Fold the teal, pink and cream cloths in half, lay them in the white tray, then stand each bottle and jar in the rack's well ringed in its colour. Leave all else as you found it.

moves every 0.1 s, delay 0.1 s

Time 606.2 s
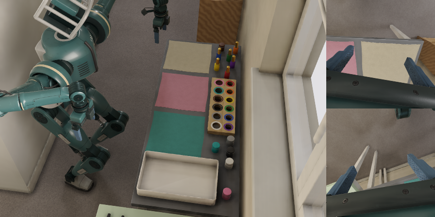C548 R422812500500600500533500595110e348759486 L497814659500600500533500594110e449757716

hold
R500498500 L500497500
R500491500e500491500 L500491500e500491500
R500483500e500482500 L500483500e500482500
R500476500e500477500 L500476500e500477500
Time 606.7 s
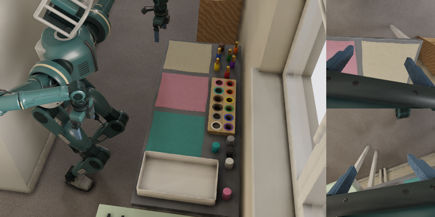C548 R422808500500600500533500595110e348755486 L498810659500600500533500594110e449753716

R500473500e500477501 L500473500e499477499
R500476500e500479501 L500476500e499478499
R500480500e500480500 L500480500e500480500
R500481500e500480500 L500481500e501480500
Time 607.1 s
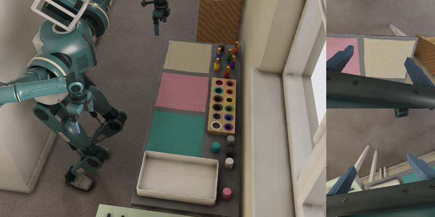C548 R422798500500600500533500595110e348746486 L497800659500600500533500594110e448744716

R500481500e500480500 L500481500e501480500
R500486500e500482499 L500486500e501482501
R500494500e500490498 Le501490501
hold
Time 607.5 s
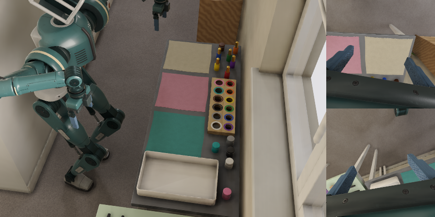C548 R422792500500600500533500595110e348740486 L497794659500600500533500594110e449738716

hold
hold
hold
hold
B501497501
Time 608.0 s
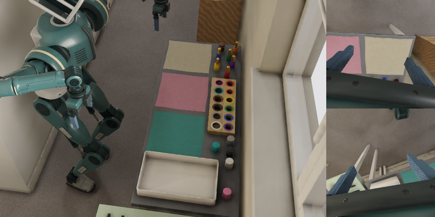C548 R422792500500600500533500595110e348739486 L497795659500600500533500594110e449737716

B503492503
B505487506
B506482509
B508478511
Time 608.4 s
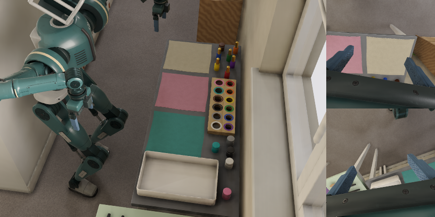C548 R424792496500600500531500595110e350739480 L497795656500600500532500595110e447737712

B509474512
B510470513
B511467515
B513465516
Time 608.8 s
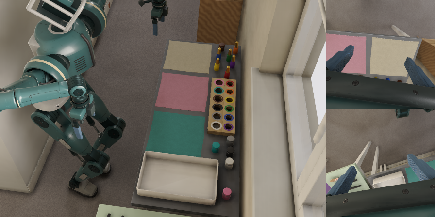C548 R428792484500600500527500596110e355739466 L495794647500600500528500596110e443737701

B514463517
B514462517
B513463517
B513464517
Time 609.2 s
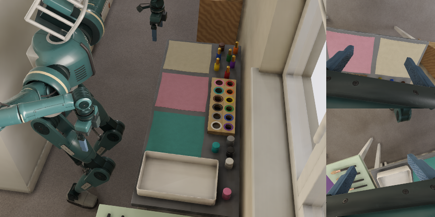C548 R435792470500600500522500597110e363739448 L493794636500600500523500597110e439737687

L500500501 B513464516
B512466515
B511469514
B510473513
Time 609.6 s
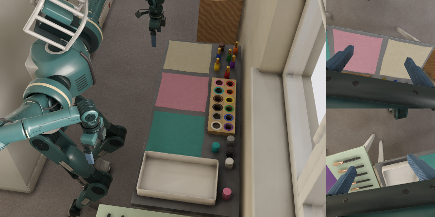C548 R441793457500600500518500598110e371739432 L492794625500600500518500598110e436737675

B508476511
B506481509
B505485507
B504490504
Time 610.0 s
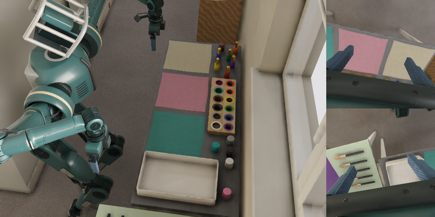C548 R446792449500600500515500599110e376739422 L492794619500600500516500599110e434737667

hold
hold
hold
hold
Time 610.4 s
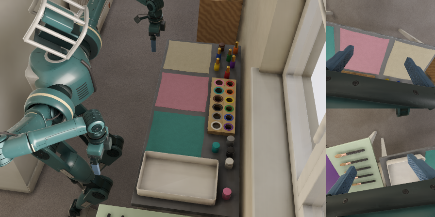C548 R446792449500600500515500599110e376739421 L492794619500600500515500599110e434737666

hold
hold
hold
L499501501499498501500
L497503502498496502500
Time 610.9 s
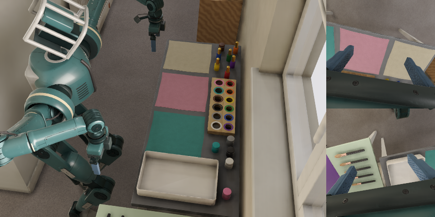C548 R446792449500600500515500599110e376739421 L492794619500600500515500599110e434737666

L495505504496494502500
L493507505495492503500
L491509505493491505500
L489510504492489506500
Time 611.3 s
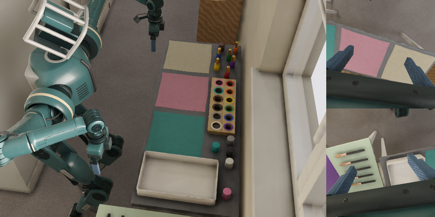C548 R446792449500600500515500599110e376739421 L490796620497600495507505600110e432740668

L488512503491487507500
L486514500489486508500
L485516497488486510500
L484517494487486512500e493534510
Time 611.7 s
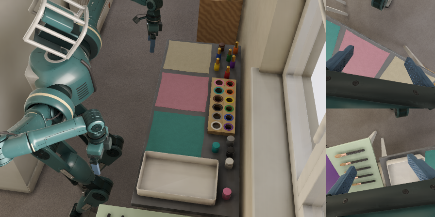C548 R446792449500600500515500599110e376739421 L484802621488597477485521597110e428755675

L483518490486487514500e494536508
L483518485485488515500
L487518482484492513500
L497518483484499507500e504543499
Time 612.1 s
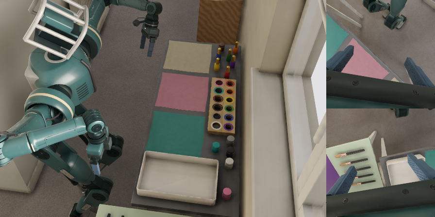C548 R446792449500600500515500599110e376739421 L477809616476586454462535586110e426774678

L507519484484505500500e508539495
L513518480485509495500e514540491
L514518474485512493500e520539487
L516517468486515491500e525535484
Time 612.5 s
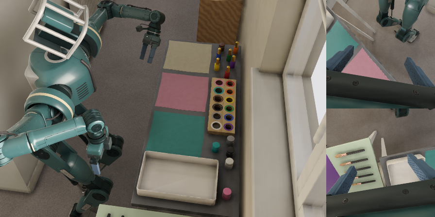C548 R446792449500600500515500599110e376739421 L479816609472575440467551579110e429787676

L519516466488517489500e529529481
L521513465490519486500e532521479
L521511462491520483500e534515477
L520510460493522482500e536509475
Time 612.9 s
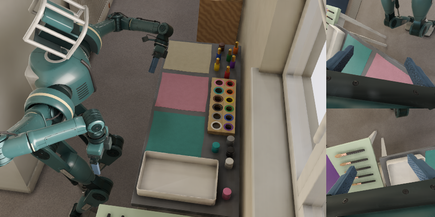C548 R446792449500600500515500599110e376739421 L488823593466567434501570572110e445801665

L519508460495523482500e538503473
L518505459496524482500e539497471
L517503460498524481500e537492470
L515502462500525481500e536486469
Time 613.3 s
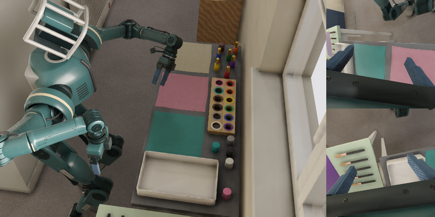C548 R446792449500600500515500599110e376739421 L496826575462572442542569558110e462801653

L515501465502525481500e534481469
L515500468503524481500e531477470
L515498473504523481500e527474471
L515497477506523482500e523471472
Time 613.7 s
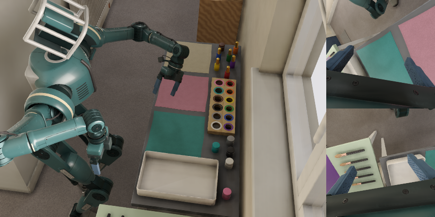C548 R446792449500600500515500599110e376739421 L502827561465584458578551537110e475791640

L516496481507522483500e520470472
L516495484508520484500e516471474
L516493488508518485500e513473475
L516492492508516486500e510473478
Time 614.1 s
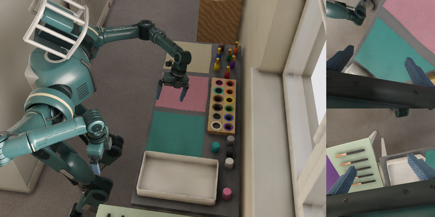C548 R446792449500600500515500599110e376739421 L509825553477594477595527513110e482779628

Re500501500 L516492494509515487500e507473481
L515493496508513488500e505476483
L514492497507511490500e503480486
L511492499506509492500e502482488
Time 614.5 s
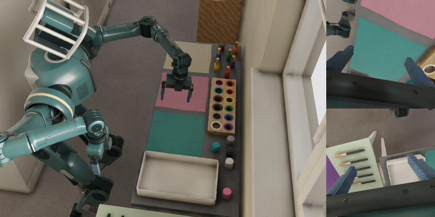C548 R446792448500600500515500599110e376739421 L515822551490599490599510496110e485771622

L509493499506507494500e501484489
L507495499504505495500
L505496500502503497500
hold
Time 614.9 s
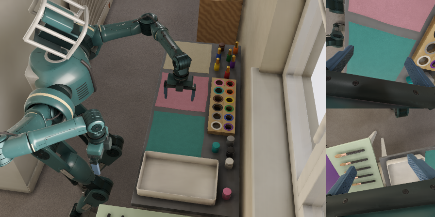C548 R446792448500600500515500599110e376739421 L519819550499600499599500485110e485764618

hold
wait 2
R501501499501502499500
R503502498503505499500
R505504497505509498500e499513494
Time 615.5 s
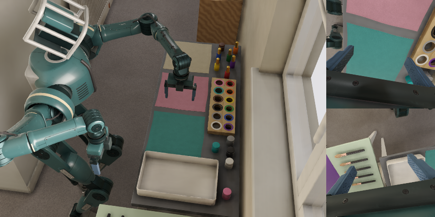C548 R446793448501600501517499599110e376740421 L520819551500600499599500485110e485764618

R508506496508512498500e499520491
R510508495510515497500e501526490
R513510496511517498500e502528489
R516512498513520499500e506534488
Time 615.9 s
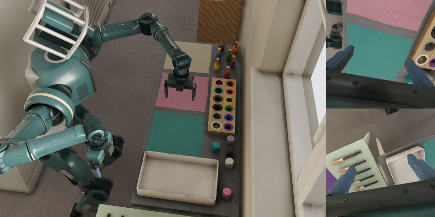C548 R450795447505599513535486593110e376750416 L520819550500600499599500485110e485764618

R519515500515521500500e509539488
R522517503515521501500e515539490
R526519508516521504500e523539491
R530521514516520506500e529541493
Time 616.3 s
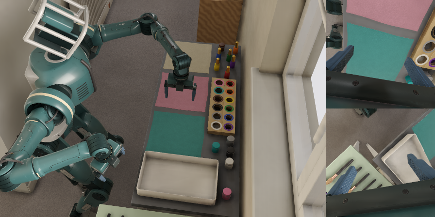C548 R457801447510595529558471576110e380763413 L520819550500600499599500485110e485764618

R534522520515519508500e536540496 Le499500500
R536522526514518511500e543536500
R538518533511516513500e547527503
R537518539508514514500e552521508
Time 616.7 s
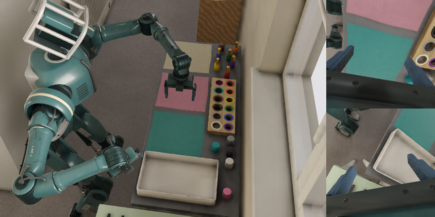C548 R471810455510588547581465548110e395780411 L520819550500600500599500485110e485764618

R537516543505513514500e554514512
R535514546501512515500e555507516
R533511547497511515500e558499521
R530509545493510513500e555491524
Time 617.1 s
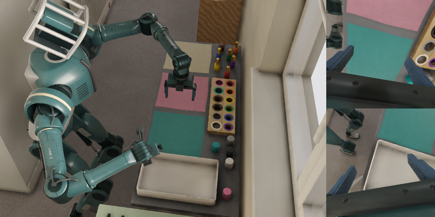C548 R488818475499585552595485527110e425786419 L520819550500600500599500485110e485764618

R527507542489510511500e550484526
R524505538486511508500e547478529
R522504533485511506500e541476530
R520502527484511504500e535475530
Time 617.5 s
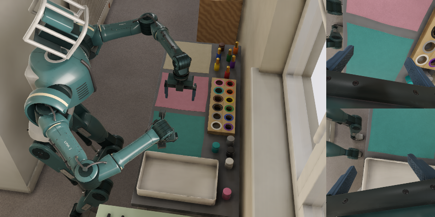C548 R500821493492592537599503513110e445777431 L520819551500600500599500485110e485764618

R518500522484511502500e529473530
R517499516485510499500e522472527
R516497511486510498500e518476525
R513496507487509497500e514477523
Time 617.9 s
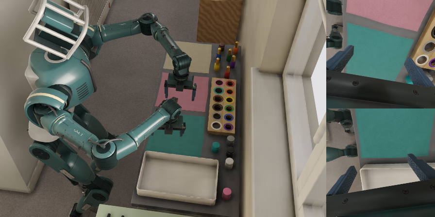C548 R506821501493598519600507499110e454769441 L520819551500600500599500485110e485765618

R511496505489507497500e510481519
R509497503492506497500e507486515
R506497502494504497500e504489510
R503498501
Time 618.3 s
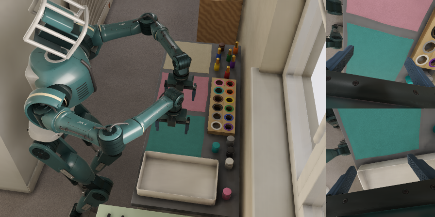C548 R512819503499600502599501486110e459760450 L520819551500600500599500485110e485764618

hold
R501500500500500500500
hold
hold
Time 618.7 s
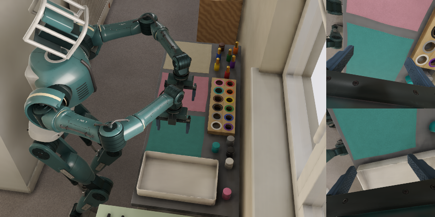C548 R512819504500600500599500485110e459759451 L520819550500600500599500485110e485764618

R500506500500500500460 L500506500501500500460
R500513499500500500460 L500513500501500500460
R501521499500500500460 L501521499500500500460
R501526499500500500461 L501526500500500499461
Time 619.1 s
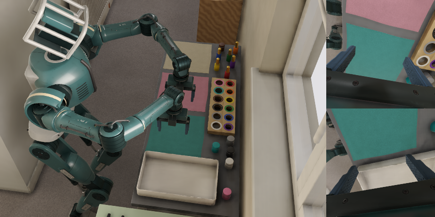C548 R512823503500600500599500485094e459762450 L520823550500600500599500485094e485767617

R501528499 L500529500
R502528499 L500529500e501512499
R502529499 L500529500e501511498
R501529499 L501528500e501510498
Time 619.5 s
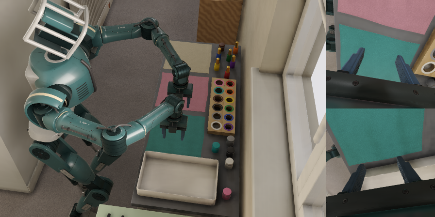C548 R513834503500600500599500485060e461767451 L520835550500600500599500485060e486772617

R501529499 L500529500
R502527499 L500527500
R501523500 L500523500
R501516500 L501516500
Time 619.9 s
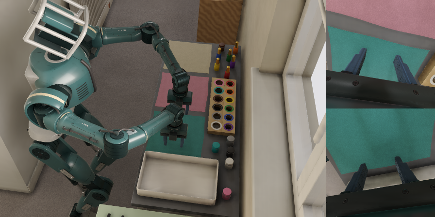C548 R513845503500600500599500485060e461772452 L520845550500600500599500485060e486776616

R500508500 L500508500
L500503500
hold
hold
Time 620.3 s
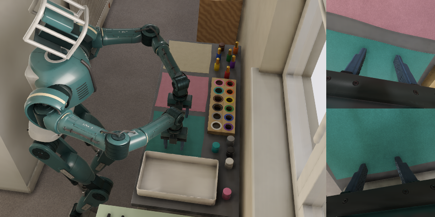C548 R513850503500600500599500485060e461774452 L520850550500600500599500485060e486779615

hold
R500501500 L500501500
R500502500 L500502500
R501504500 L500503500
R501504500 L500503500
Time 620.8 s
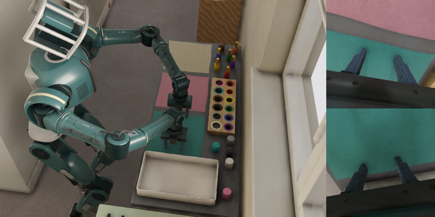C548 R514850503500600500599500485060e461775452 L520850550500600500599500485060e486779615

R500503500 L500503500
R500503500 L500503500
R500503500500501500500 L500503500
R500503500 L500503500
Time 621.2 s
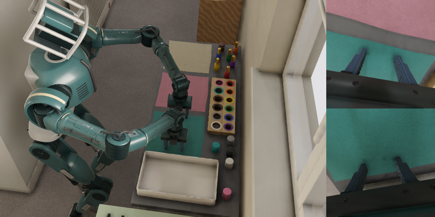C548 R514852503500600500599500484060e462776452 L520852550500600500599500485060e486780615

R500503500 L500503500
R500503500 L500503499501501500500
R500503500 L500503500
R500503500 L500504500500500500500
